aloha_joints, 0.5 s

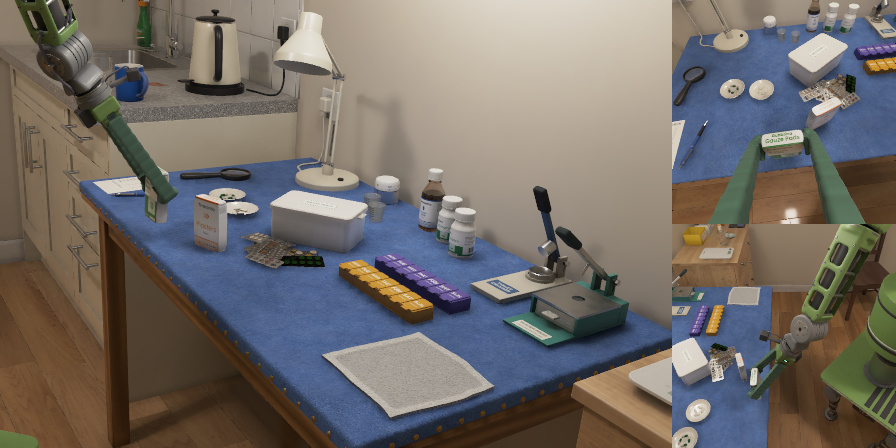R joints -76 52 102 84 -17 -57, 326 654 107, 39 36 -85, 71 -71 3, 75. Torso joints 58. Camera 978 -769 596, -18 92 -34, 98 21 6
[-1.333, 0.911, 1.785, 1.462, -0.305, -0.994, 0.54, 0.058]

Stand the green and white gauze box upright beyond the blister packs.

[-1.100, 0.831, 1.893, 1.589, -0.150, -1.358, 0.50, 0.058]
